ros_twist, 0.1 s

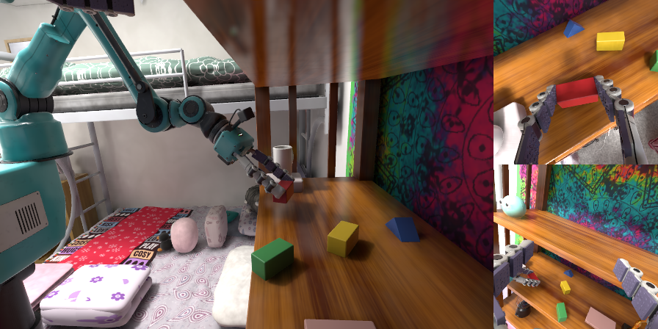R 584 -182 1508, 90 43 -7, 43 -90 4, 116. L 742 35 1206, 74 -28 -62, -35 -94 0, 58. Camera 723 -455 1376, -10 96 -25, 99 9 -6

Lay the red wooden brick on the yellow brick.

right_twist: {linear: {x: 0.000, y: 0.000, z: 0.000}, angular: {x: 0.00, y: 0.00, z: 0.00}}
right_gripper: {position: 0.116}
left_twist: {linear: {x: 0.126, y: -0.124, z: 0.016}, angular: {x: 0.01, y: 0.01, z: -0.57}}
left_gripper: {position: 0.047}
